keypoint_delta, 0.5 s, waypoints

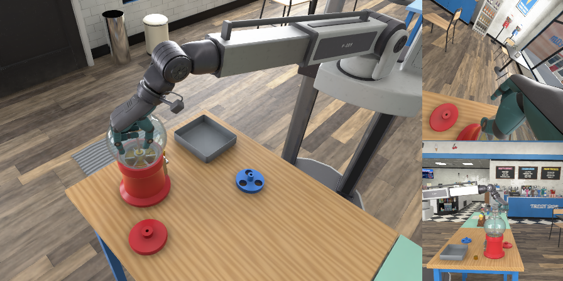R -170 521 525, 0 100 0, -93 0 -36, 22, tips 15 19 122, 15 76 123, 6 36 87, -8 31 78, -19 32 70. Base. Camera 835, 2 68 73, 100 -3 0

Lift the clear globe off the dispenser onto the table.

R478442617494500500503500502t500500500i500500500m500500500r500500499l500500500
